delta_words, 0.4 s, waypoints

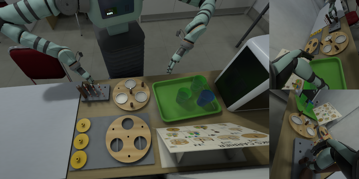R -312 659 477, 0 100 1, 76 0 -65, 27, tips 13 20 104, 20 60 105, 6 59 105. L 193 553 490, 0 100 0, 65 0 76, 81, tips 13 10 103, 18 -89 104, 3 -89 105. Base. Camera 756, -4 85 53, 100 4 0

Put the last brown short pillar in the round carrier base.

R right 1 down 31 tipaway 0 open 1t500500500i500499500m500500500 L right 0t500500500i500500500 B500500500
